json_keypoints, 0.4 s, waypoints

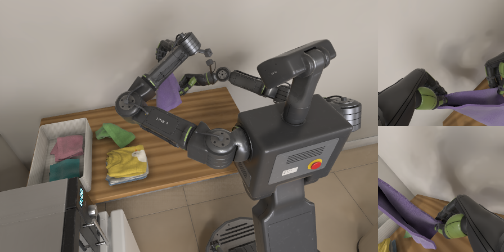R 569 208 1066, -29 85 -43, 95 32 -1, 0, tips 14 37 125, 21 53 126, 4 49 126, -13 47 122, -28 49 109. L 545 260 1246, 27 44 -86, -96 12 -24, 0, tips 15 -39 126, 21 -52 126, 3 -50 127, -12 -47 122, -27 -49 109. Base. Camera -444 442 1863, 68 -19 -71, -29 -95 -3
{"right": {"points": [604.2, 105.5, 1118.2, 559.8, 204.7, 1066.3, 578.8, 211.1, 1066.2], "thumb": [14.0, 36.8, 125.3], "index": [20.8, 52.9, 126.2], "middle": [3.9, 49.2, 126.2], "ring": [-12.9, 47.3, 121.8], "little": [-27.8, 48.9, 109.4]}, "left": {"points": [512.1, 207.6, 1348.8, 535.0, 261.5, 1243.5, 554.2, 259.1, 1248.4], "thumb": [15.0, -39.2, 126.0], "index": [21.1, -52.1, 126.1], "middle": [3.3, -50.1, 126.9], "ring": [-12.4, -46.8, 121.8], "little": [-27.2, -49.1, 109.2]}, "base": [0.0, 0.0, 0.000]}

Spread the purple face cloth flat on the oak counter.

{"right": {"points": [602.1, 91.3, 1130.5, 561.2, 188.0, 1071.5, 580.5, 194.3, 1072.0], "thumb": [17.4, 61.6, 114.8], "index": [19.7, 38.2, 120.2], "middle": [4.7, 41.4, 121.8], "ring": [-12.8, 47.8, 121.8], "little": [-27.8, 49.4, 109.3]}, "left": {"points": [515.0, 211.1, 1349.9, 537.1, 259.3, 1241.8, 556.3, 256.8, 1246.5], "thumb": [17.1, -65.6, 115.9], "index": [19.7, -38.2, 121.2], "middle": [4.6, -41.4, 122.6], "ring": [-12.4, -46.7, 121.8], "little": [-27.0, -49.1, 109.2]}, "base": [-0.1, 0.0, 0.000]}
